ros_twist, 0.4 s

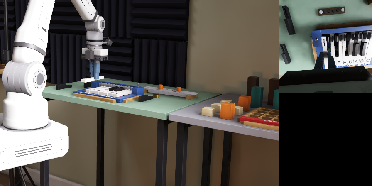R 484 205 853, 0 -1 -100, 25 -97 1, 11. Base. Camera -552 -1255 1119, 65 73 -18, 75 -66 3

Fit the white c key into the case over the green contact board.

twist: {linear: {x: -0.001, y: 0.002, z: -0.024}, angular: {x: 0.00, y: 0.00, z: 0.00}}
gripper: {position: 0.008}
cmd_vel: {linear: {x: 0.000, y: 0.000}, angular: {z: 0.000}}
